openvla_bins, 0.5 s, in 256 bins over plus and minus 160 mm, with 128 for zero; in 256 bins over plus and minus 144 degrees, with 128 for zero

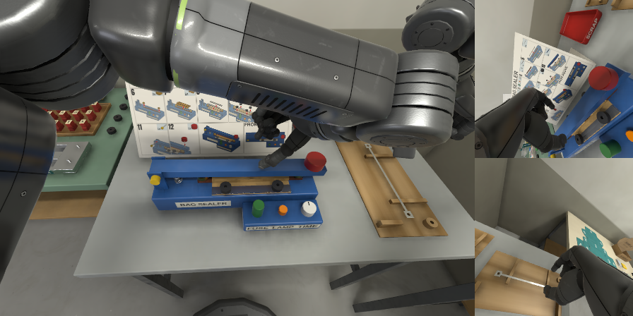R 370 -50 413, -2 64 77, 98 17 -12, 18, tips 15 24 125, 15 70 126, 6 44 74, -10 40 66, -21 39 60. L 47 -20 383, -59 54 61, 4 77 -64, 37, tips 15 -11 124, 15 -82 126, 6 -44 75, -10 -40 67, -21 -39 60. Base. Head -4 40. Camera 446, 1 -64 -77

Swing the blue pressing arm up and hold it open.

128 128 128 128 128 128 47 128 128 128 128 128 128 128 128 128 128 128 128 128 128 128 128 131 131 128 128 128 97 128 128 128 128 128 128 128 128 128 128 128 128 128 128 128 128 128 128 128 128
